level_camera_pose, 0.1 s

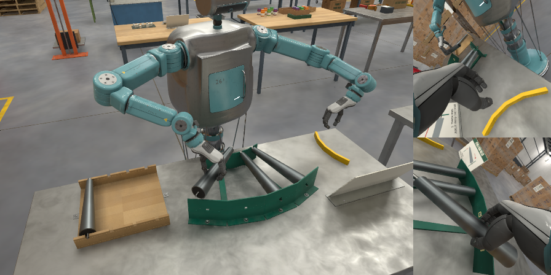R 10 692 773, 0 100 0, 88 0 -47, 37, tips 15 20 124, 20 72 125, 4 73 126. L 558 693 1097, 0 100 0, 96 0 29, 26, tips 15 -27 124, 21 -67 125, 4 -67 125. Base. Camera 837, -1 57 82, 100 2 0
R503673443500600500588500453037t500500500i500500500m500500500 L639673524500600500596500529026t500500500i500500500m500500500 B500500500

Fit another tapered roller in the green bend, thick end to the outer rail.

R512673450500600500598500480022t502531491i500481495m500488496 Li500500499
